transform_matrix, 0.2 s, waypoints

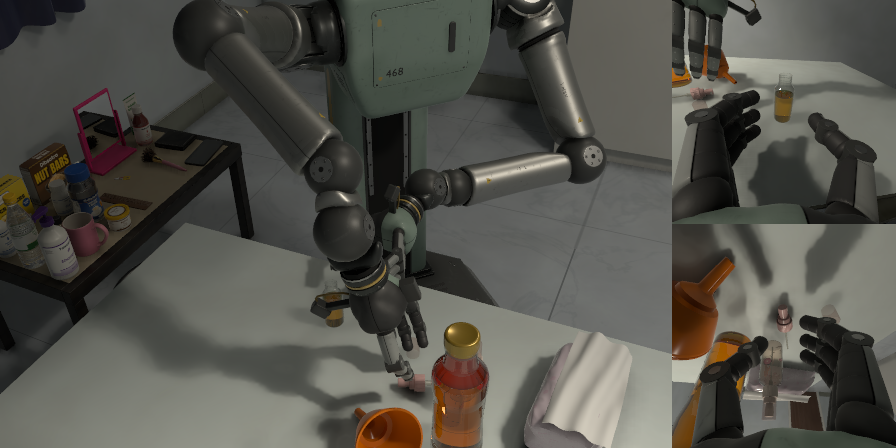R 661 -256 790, 13 30 -95, -91 41 0, 36, tips 0 -28 145, 23 26 146, 0 26 146, -23 26 146. L 443 -251 777, 60 -79 -12, -80 -60 -1, 56, tips 0 38 145, 23 -36 147, 0 -36 147, -23 -36 147. Camera 1321 -527 1551, -78 22 -59, 31 95 -6
right matrix: -0.383 -0.914 0.135 0.661 -0.865 0.405 0.296 -0.256 -0.325 -0.003 -0.946 0.790; gripper: 0.036; thumb: 0.000 -0.028 0.145; index: 0.023 0.026 0.146; middle: 0.000 0.026 0.146; ring: -0.023 0.026 0.146
left matrix: 0.066 -0.799 0.597 0.443 -0.097 -0.601 -0.793 -0.251 0.993 -0.005 -0.117 0.777; gripper: 0.056; thumb: 0.000 0.038 0.145; index: 0.023 -0.036 0.147; middle: 0.000 -0.036 0.147; ring: -0.023 -0.036 0.147

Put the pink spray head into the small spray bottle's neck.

right matrix: -0.383 -0.914 0.135 0.661 -0.865 0.406 0.296 -0.255 -0.325 -0.003 -0.946 0.786
left matrix: 0.066 -0.799 0.598 0.446 -0.097 -0.601 -0.793 -0.256 0.993 -0.006 -0.118 0.774; gripper: 0.054; thumb: 0.000 0.036 0.145; index: 0.023 -0.033 0.147; middle: 0.000 -0.033 0.147; ring: -0.023 -0.033 0.147
